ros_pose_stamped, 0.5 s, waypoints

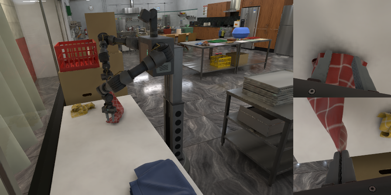R 428 -312 1026, 2 -21 -98, 99 12 -1, 2. L 475 46 839, 0 1 -100, 81 -58 0, 38. Base. Camera 553 1417 1604, -26 -88 -40, -95 30 -5
right_pose: {position: {x: 0.4283, y: -0.3116, z: 1.0258}, orientation: {x: 0.658, y: 0.745, z: -0.071, w: 0.077}}
right_gripper: {position: 0.0023}
left_pose: {position: {x: 0.4746, y: 0.0458, z: 0.8391}, orientation: {x: -0.889, y: -0.457, z: -0.005, w: 0.004}}
left_gripper: {position: 0.0376}
base: {forward: 0.0000, left: 0.0000, turn_left: 0.000}

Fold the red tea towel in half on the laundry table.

right_pose: {position: {x: 0.4285, y: -0.3108, z: 1.0260}, orientation: {x: 0.659, y: 0.745, z: -0.072, w: 0.077}}
right_gripper: {position: 0.0001}
left_pose: {position: {x: 0.4736, y: 0.0439, z: 0.8191}, orientation: {x: -0.891, y: -0.453, z: -0.036, w: 0.018}}
